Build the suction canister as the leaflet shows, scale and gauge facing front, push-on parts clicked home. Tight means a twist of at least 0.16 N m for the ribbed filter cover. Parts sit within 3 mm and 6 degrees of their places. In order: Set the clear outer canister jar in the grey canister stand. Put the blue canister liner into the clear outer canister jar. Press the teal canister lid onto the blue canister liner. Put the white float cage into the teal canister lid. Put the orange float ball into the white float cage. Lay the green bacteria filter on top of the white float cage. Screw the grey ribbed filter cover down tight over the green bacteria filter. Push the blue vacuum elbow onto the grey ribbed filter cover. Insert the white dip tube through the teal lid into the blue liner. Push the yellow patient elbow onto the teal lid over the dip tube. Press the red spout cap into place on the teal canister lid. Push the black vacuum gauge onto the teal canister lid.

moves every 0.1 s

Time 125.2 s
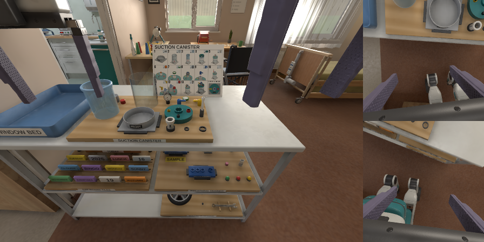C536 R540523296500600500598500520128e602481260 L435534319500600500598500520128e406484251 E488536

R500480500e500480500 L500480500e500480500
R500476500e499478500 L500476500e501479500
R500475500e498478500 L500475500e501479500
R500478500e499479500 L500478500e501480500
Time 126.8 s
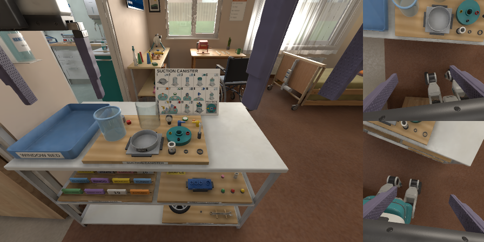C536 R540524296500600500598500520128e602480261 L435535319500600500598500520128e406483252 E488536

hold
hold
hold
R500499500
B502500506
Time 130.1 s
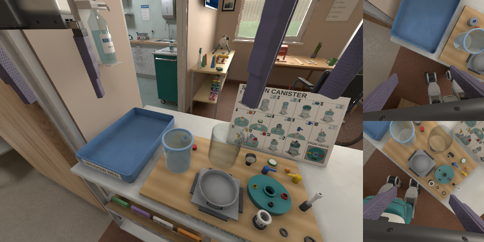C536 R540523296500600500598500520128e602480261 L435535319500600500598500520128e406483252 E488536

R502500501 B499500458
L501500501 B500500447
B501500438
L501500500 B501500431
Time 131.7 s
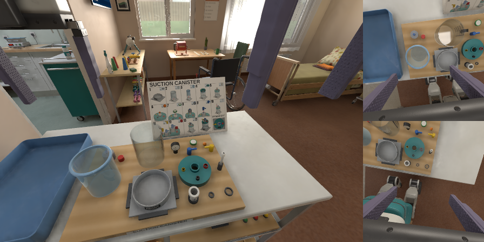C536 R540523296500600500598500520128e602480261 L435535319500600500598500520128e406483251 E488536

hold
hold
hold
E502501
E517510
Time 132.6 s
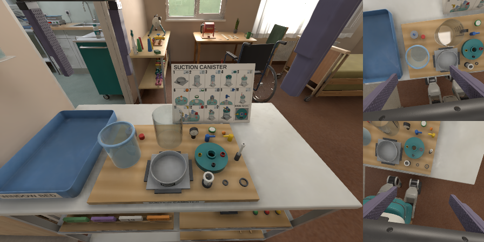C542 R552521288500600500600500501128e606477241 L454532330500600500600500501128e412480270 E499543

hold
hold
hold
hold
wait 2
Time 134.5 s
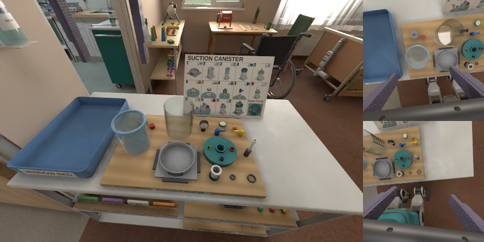C544 R579519284490599511593514466128e618486218 L460532333500600500600500495128e414480275 E503545

R531508494502510507500e515524479
R530511494502510509500e515526480
R527514495501509509500e515528483
R523518495501508509500e515531487
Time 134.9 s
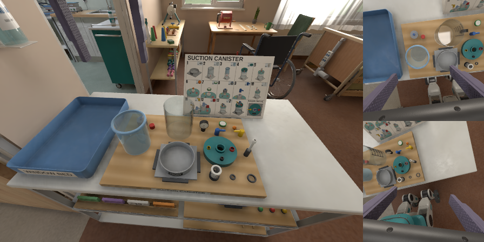C544 R592524281478596516584527453128e625498209 L460531333500600500600500495128e414480275 E503545

R519521497500506510500e514533491
R515523500499504510500e514534497
R510525502499503510500e512533500
R504527504498501510500e511534504
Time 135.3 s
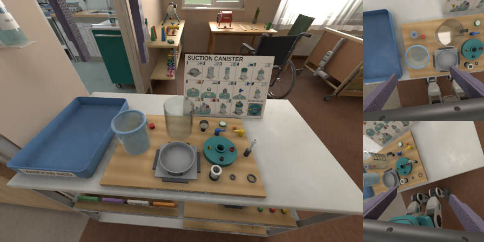C544 R598534281464591518575540448128e631514207 L460531333500600500600500495128e414480275 E503545

R498527507498499509500e510533511
R493526510497497508500e509532516
R487525511497495506500e507527521
R483523513497493504500e506525525
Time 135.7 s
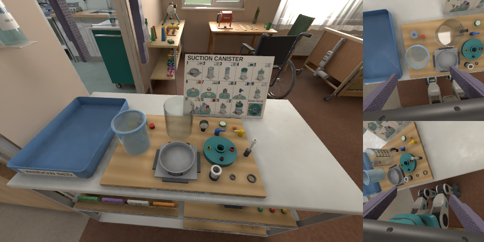C544 R595545285452587513572548449128e635527213 L460531333500600500600500495128e414480275 E503545

R481521515498492503500e503520529
R480519517499491501500e501518531
R479517518499490498500e499512534 Le500499499
R478515518500490496500e496505534
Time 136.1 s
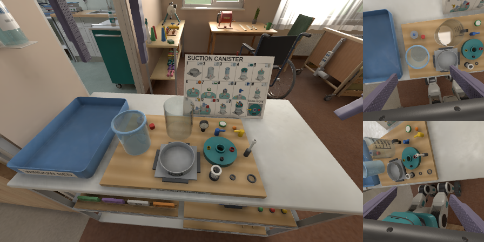C544 R587554292449586504577548457128e636535226 L460532333500600500600500495128e414479275 E503545

R476513520501488494500e495499537 Le500500500
R477511519501489492500e494494535 Le500500499
R481509516501491491500e492491531
R484507513501491491500e492487526
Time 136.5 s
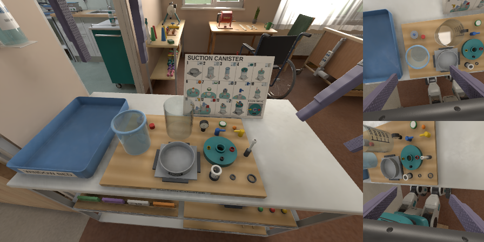C544 R577558300459591497588539472128e633533242 L460531333500600500600500495128e414479275 E503545

R487505512502492490500e491484524
R489504512502493489500e491483521
R492503511502493489500e491482518
R495501510503494489500e491482515
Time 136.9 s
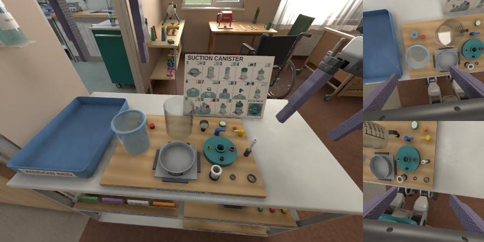C544 R572560305475597495596524483128e629525252 L460531333500600500600500495128e415479275 E503545

R497500509503495490500e491483513
R498500508502496490500e491483511
R500499507502497491500e492484508
R501498506502498492500e493486506
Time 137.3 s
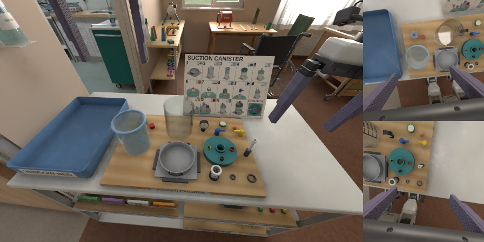C544 R572560309490599498599510490128e625518257 L460531333500600500600500495128e414479275 E503545

R501498505502498493500e494488505
R501499504501499495500e495490503
R502499503501499496500e497494502
R501499502501499497500
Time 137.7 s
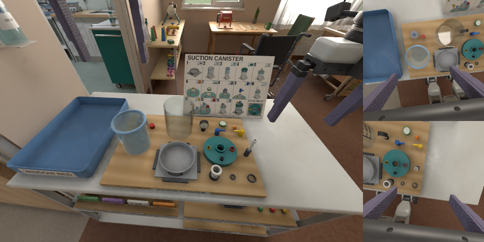C544 R572559310499600500600501492128e623514259 L460531333500600500600500495128e414479275 E503545

hold
hold
hold
L505507503500499500500
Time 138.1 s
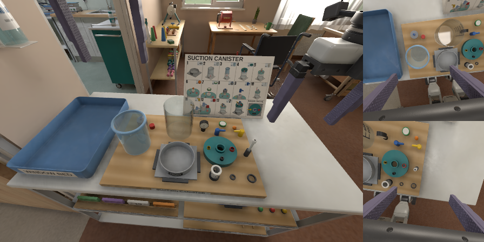C544 R572560311500600500600500493128e623513259 L460531333500600500600500495128e414479275 E503545

L511515507
R501500500 L519524512500498500500
L525531515500496500500e514516521
L529536517500494500500e517519524
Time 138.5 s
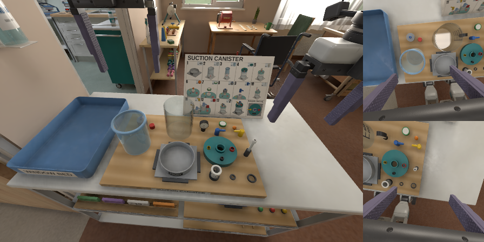C544 R572559311500600500600500493128e623513259 L467541338500600500600500499128e419483281 E503545

L530539519500494500500e522517522
L531540520501493500500e526516520
L531540519501493500500e528519519
L531540519501494499500e530521519
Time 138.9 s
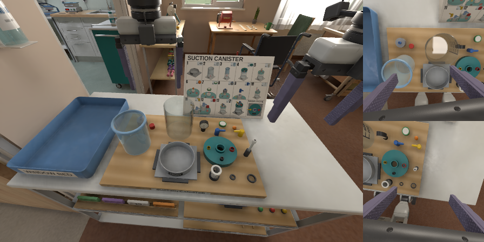C544 R572560311500600500600500493128e623514259 L481559346499600500600501509128e430492291 E503545

L531539520501494499500e529527519
L529536518501495500500e527531518
L525532515500496500500e526528513
L518524512500497499500
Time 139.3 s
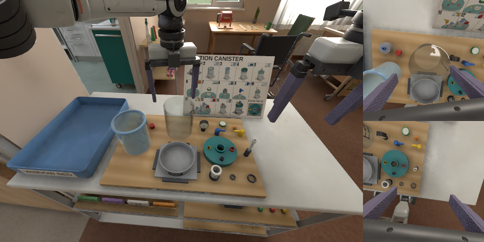C544 R572559311500600500600500493128e623513259 L493575354499600499599501517128e443504298 E503545

L512515508501498499500
L506507504
hold
hold
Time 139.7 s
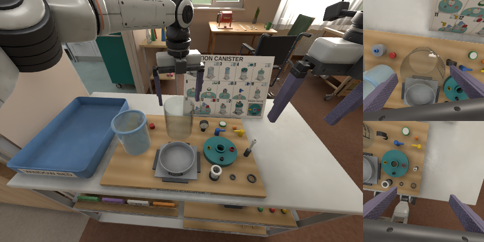C544 R572559311500600500600500493128e623513259 L497579356500600500598500519128e447508299 E503545

hold
hold
L499508499
L498517498
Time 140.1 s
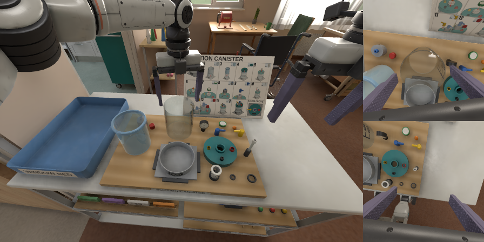C544 R572560311500600500600500493128e623513259 L496580356500600500598500519128e446508299 E503545

L498520499
L500517500
L500511499
hold
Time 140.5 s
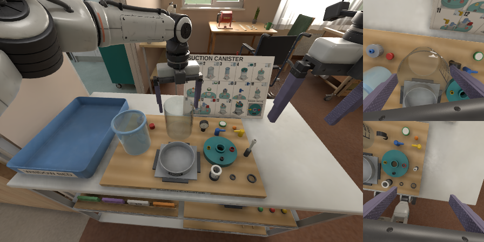C544 R572560311500600500600500493128e623513259 L496587355500600500598500519128e445511300 E503545

L500500500
hold
L500500500500500500488
L500500500
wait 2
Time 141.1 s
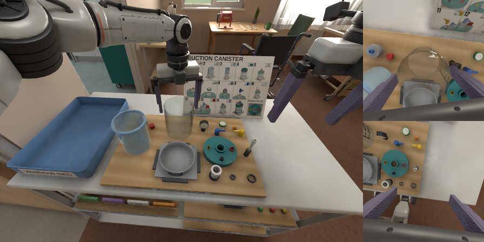C544 R572559311500600500600500493128e623514259 L496587355500600500598500519124e445511301 E503545

hold
L500500500500500500494
L500498500500501500500
L500490500500503500500
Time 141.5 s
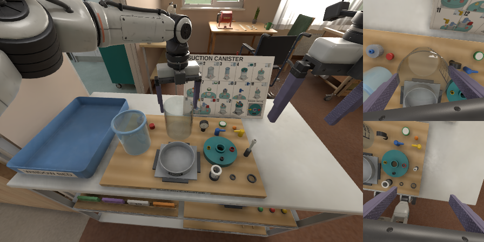C544 R572560311500600500600500493128e623513259 L496587355500600500598500518120e445511300 E503545

L500481499500506500500
L500473494500516500500e500486495
L500470488500527500500e495482493
L499475481500534500500e487483494
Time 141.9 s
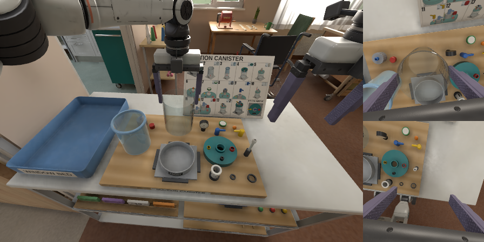C544 R572559311500600500600500493128e623513259 L496575351500600500599500487120e444505298 E503545

L499482475500537500500e482485495
L499489472499537500500e481489495
L499494472499537500500e482492496
L500499472499537500500e483495497
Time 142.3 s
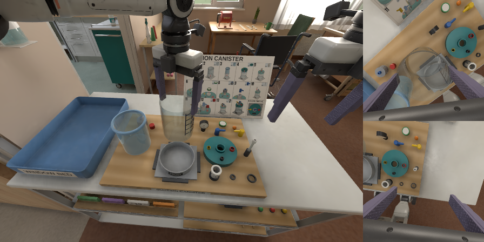C544 R572559311500600500600500493128e623514259 L495572340500600500576500436120e435500296 E503545

L500501472500537500500e483497497
L499502470500538500500e484499498
L498502469499537500500e485500498
L499502469499535500500e487500498
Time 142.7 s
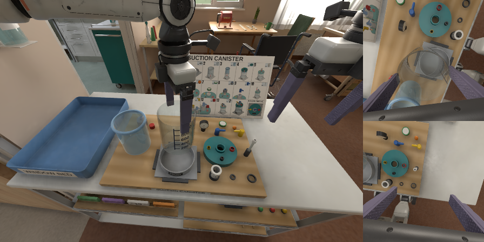C544 R572559311500600500600500493128e623513259 L495573326500600500530500404120e428499295 E503545

L499502470499532500500e489500498
L499501475499524500500
L500501482499515500500
L500500490500507500500
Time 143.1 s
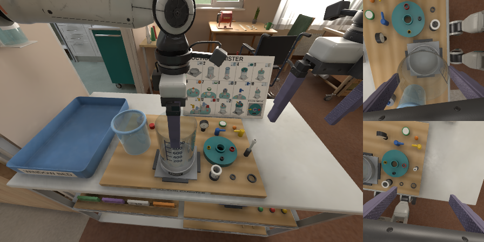C544 R572559311500600500600500493128e623513259 L495574317500600499498499400120e424499294 E503545

hold
L500499500500500500500
hold
L500501500
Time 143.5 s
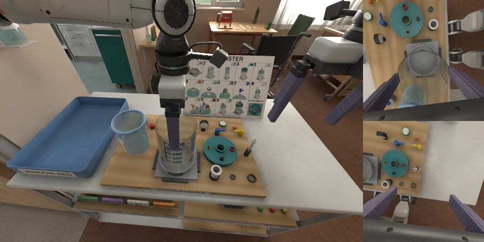C544 R572559311500600500600500493128e623513259 L495574316500600500497500400120e424499294 E503545

L500509500
L500518499
L500520499
L500517500
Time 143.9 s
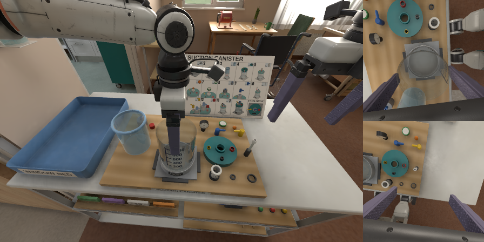C544 R572559311500600500600500493128e623513259 L495581316500600500497500400120e424502296 E503545

L500515500
L500513499
L500507500e501501501
Le501498500
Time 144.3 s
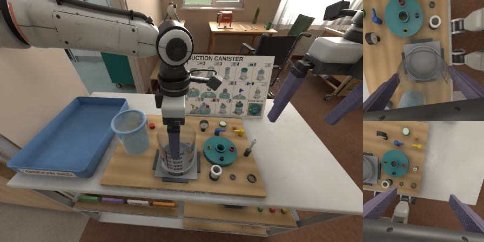C544 R572559311500600500600500493128e623514259 L495585316500600500497500400120e424504297 E503545

hold
hold
L500499500
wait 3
L500500500500500500510
hold
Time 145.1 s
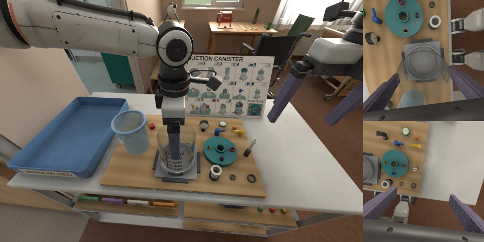C544 R572560311500600500600500493128e623514259 L495585316500600500497500400120e424504297 E503545

hold
hold
hold
L500493500
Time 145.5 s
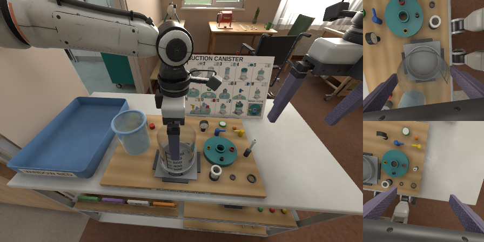C544 R572560311500600500600500493128e623514259 L495585316500600500497500400128e424504297 E503545

L499484500
L488480505
L474481512
L460487518499501500500e470499491
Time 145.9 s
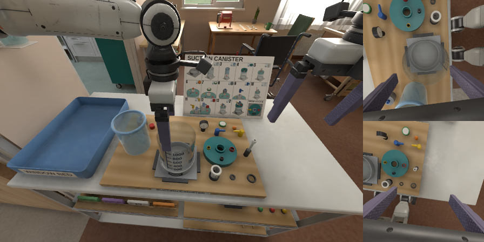C544 R572560311500600500600500493128e623514259 L487577320500600500497500400128e419502295 E503545

L452494521499502500500e466503489
L449499523500502500500e465508489
L448501524501502501500e468509489
L451503522e472509489
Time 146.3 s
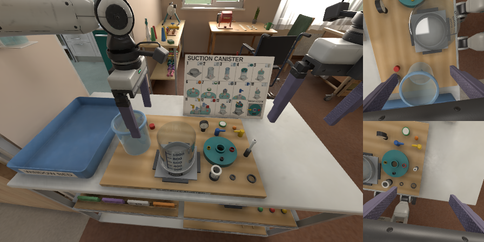C544 R572560311500600500600500493128e623514259 L465577330500600500494500400128e404505290 E503545

L456505519500501501500e478509491
L468508515e485508494
L480510510500501500500
L491507504
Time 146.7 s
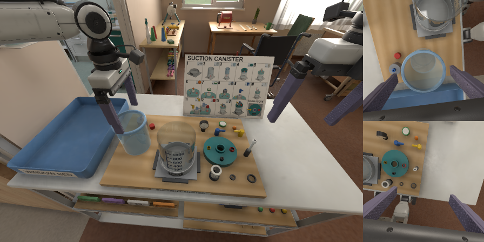C544 R572560311500600500600500493128e623514259 L453580335500600499492499400128e396509287 E503545

hold
L500500500
hold
hold
L501505500
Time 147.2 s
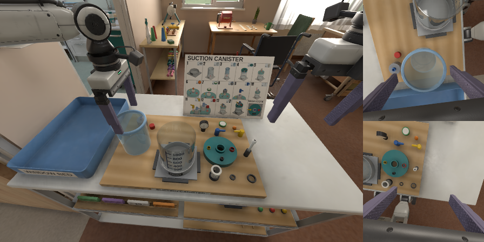C544 R572560311500600500600500493128e623514259 L452580336500600500492500400128e396509287 E503545

L501510499501499500500
L500513499
L500512500
L500508500
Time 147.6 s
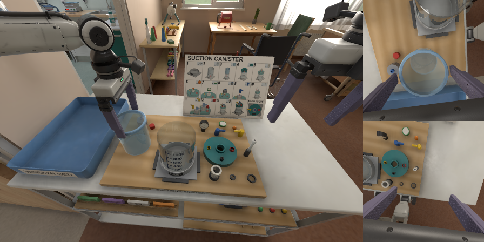C544 R572560311500600500600500493128e623514259 L453586335500600500493500400128e395511287 E503545

hold
L500500500
hold
L500500500500500500489
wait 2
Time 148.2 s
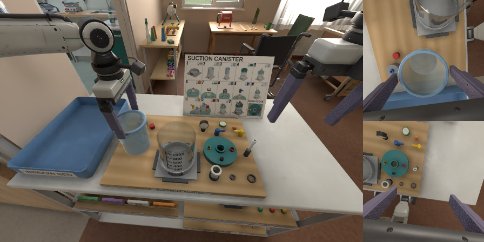C544 R572560311500600500600500493128e623514259 L452586335500600500493500400128e395512287 E503545

hold
hold
hold
L500499500
L500492500500500500497
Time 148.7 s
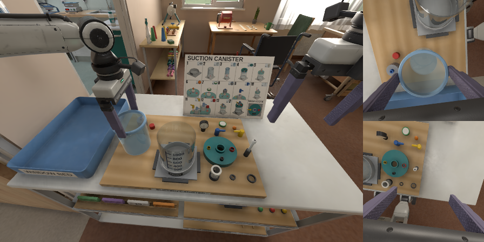C544 R572560311500600500600500493128e623514259 L452586335500600500493500400119e395512287 E503545

L500482500
L501468500e503486496
L501455501e506480495
L501447500e507479494
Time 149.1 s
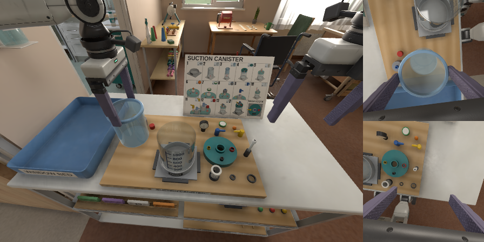C544 R572560311500600500600500493128e623514259 L453570336500600500493500400119e396506286 E503545

L501443499e509479494
L509444496e515477496
L519447492e520477498
L532460486e524479501
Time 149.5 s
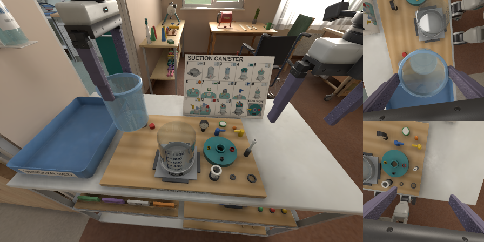C544 R572560311500600500600500493128e623514259 L458546333500600500493500400119e402496284 E503545

R500500500 L544474480e527482502
L550487477e530485504
L553495476e531488505
L551499477e531490504
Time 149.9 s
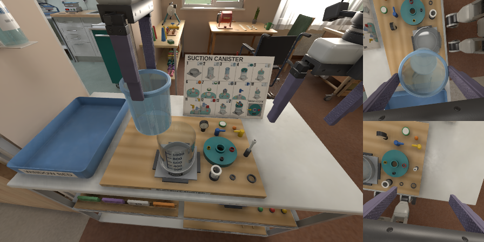C544 R572560311500600500600500493128e623514259 L480541323499600500493500400119e415490285 E503545

L547501479e531492503
L537501483e525494502
L525500489
L512499494
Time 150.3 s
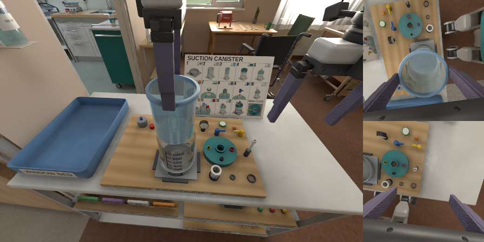C544 R572560311500600500600500493128e623513259 L494541316499600500493500400119e426487286 E503545

hold
L500500500
hold
hold
L500508501
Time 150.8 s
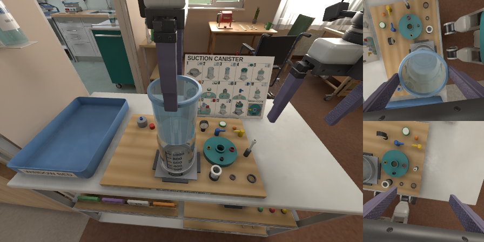C544 R572560311500600500600500493128e623514259 L495542316500600500493500400119e427487286 E503545

L500518501
L499526501
L499530500e495508505
L500532500e496508505
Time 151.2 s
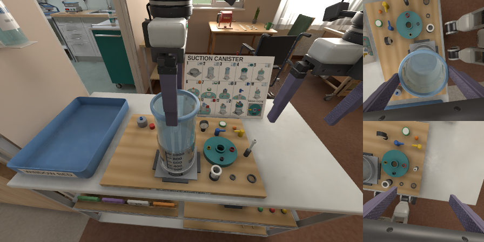C544 R572560311500600500600500493128e623514259 L495553316500600500493500400119e425490289 E503545

L500532500e497510507
L500532500e497511507
L500532500e498511507
L500530500e499511507
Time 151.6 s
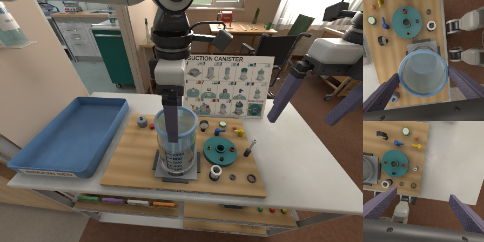C544 R572560311500600500600500493128e623514259 L495568316500600500493500400119e424495292 E503545

L500528500e499510506
L500524500
L500518500
L500514499
